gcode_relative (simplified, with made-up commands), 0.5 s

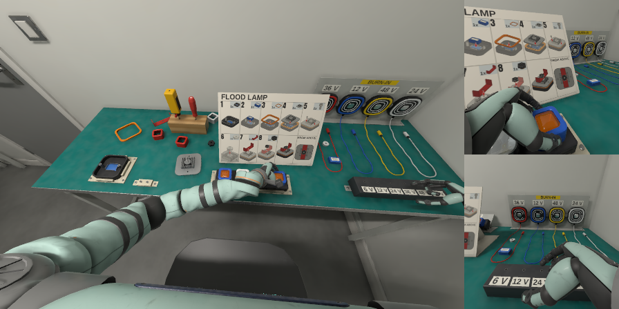R 358 -587 111, 22 66 -72, 95 -31 0, 34, tips 13 7 104, 12 70 105, 5 37 62. L 413 -149 60, 0 -68 -73, -100 -1 1, 31, tips 14 -9 104, 12 -67 105, 5 -38 53. Base. Camera 112 6 597, 59 5 -80, 7 -100 -1

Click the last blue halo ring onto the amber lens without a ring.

T1 G91 G1 X1.1 Y-1.0 Z-1.0
T2 G91 G1 X1.1 Y2.0 Z11.4 A0.0 B0.0 C0.0 S16.1
